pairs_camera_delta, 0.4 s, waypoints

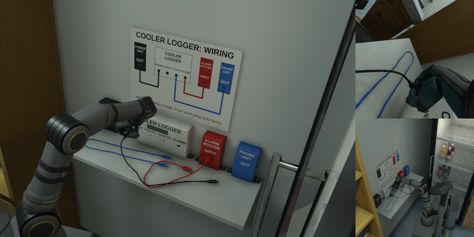R -198 69 1211, 6 66 75, -91 -26 31, 2, tips 15 29 90, 15 47 91, 6 38 53. Base. Camera 746, 7 -86 -51

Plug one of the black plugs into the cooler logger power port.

position x=+10 y=+3 z=+30 rotation rx=+0.4 ry=-0.2 rz=-0.4 grip=-2 thumb thumb_x=+1 thumb_y=+10 thumb_z=-4 index index_x=+2 index_y=-10 index_z=-7 middle middle_x=+0 middle_y=-1 middle_z=+0 | base forward=+1 left=+0 turn_left=+0.0
